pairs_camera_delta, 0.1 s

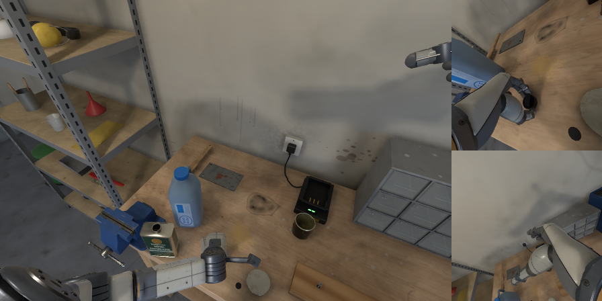R 249 -109 256, -52 -8 85, 83 -25 49, 96, tips 15 -12 123, 21 106 124, 4 106 125, -13 107 122, -28 104 102. L -18 347 727, 0 75 66, 4 66 -75, 32, tips 15 -22 125, 24 -69 126, 6 -70 125, -10 -40 66, -22 -39 60. Camera 761, 0 -74 -67

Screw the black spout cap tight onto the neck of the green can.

R: position x=+0 y=+0 z=+0 | L: position x=+0 y=+0 z=+0 grip=-17 thumb thumb_x=-1 thumb_y=+0 thumb_z=+0 index index_x=+0 index_y=+2 index_z=+0 middle middle_x=+0 middle_y=+6 middle_z=+0 ring ring_x=+0 ring_y=+0 ring_z=+0 little little_x=+0 little_y=+0 little_z=+0
